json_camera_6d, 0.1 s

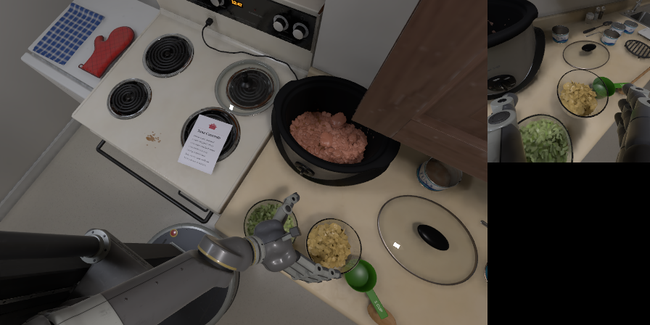R 169 187 666, 80 0 60, 29 88 -38, 152, tips 0 -103 169, 30 102 172, 0 102 172, -30 102 172. Camera 879, -12 -31 -94
{"arm": {"position": [0.169, 0.187, 0.666], "rotation": [0.522, -0.481, -0.705, 0.290, 0.877, -0.383], "gripper": 0.152, "thumb": [0.000, -0.103, 0.169], "index": [0.030, 0.102, 0.172], "middle": [0.000, 0.102, 0.172], "ring": [-0.030, 0.102, 0.172]}}

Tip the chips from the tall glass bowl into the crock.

{"arm": {"position": [0.168, 0.204, 0.663], "rotation": [0.522, -0.356, -0.776, 0.124, 0.931, -0.344], "gripper": 0.152, "thumb": [0.000, -0.103, 0.169], "index": [0.030, 0.102, 0.172], "middle": [0.000, 0.102, 0.172], "ring": [-0.030, 0.102, 0.172]}}
